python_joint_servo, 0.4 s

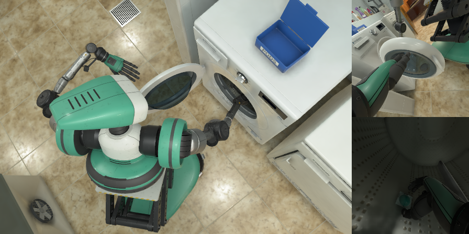R joints 47 29 -14 33 -23 -24 83, 571 -556 246, 9 -12 -99, 63 -76 15, 58, tips 15 10 124, 24 83 125, 6 83 125, -10 41 66, -21 39 59. L joints 73 54 -51 93 -67 83 95, 525 173 570, -7 -20 -98, 37 91 -21, 30, tips 55 -104 74, 27 -143 97, 4 -154 102, -17 -145 97, -40 -123 85. Torso joints 13. Camera 42 -378 1904, 20 17 -97, 13 -98 -15
right.servo_j([0.817, 0.502, -0.245, 0.583, -0.402, -0.411, 1.447])
right.gripper.move(0.058)
right.move_thumb(0.015, 0.010, 0.124)
right.move_index(0.024, 0.083, 0.125)
right.move_middle(0.006, 0.083, 0.125)
right.move_ring(-0.010, 0.041, 0.066)
right.move_little(-0.021, 0.039, 0.059)
left.servo_j([1.271, 0.937, -0.885, 1.629, -1.173, 1.454, 1.656])
left.gripper.move(0.030)
left.move_thumb(0.055, -0.104, 0.074)
left.move_index(0.027, -0.143, 0.097)
left.move_middle(0.004, -0.154, 0.102)
left.move_ring(-0.017, -0.145, 0.097)
left.move_little(-0.040, -0.123, 0.085)
torso.move(0.013)

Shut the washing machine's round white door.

right.servo_j([0.620, 0.584, -0.227, 0.946, -0.348, -0.579, 1.464])
right.move_index(0.024, 0.082, 0.125)
right.move_middle(0.006, 0.084, 0.125)
right.move_little(-0.021, 0.039, 0.060)
left.gripper.move(0.029)
left.move_thumb(0.056, -0.104, 0.074)
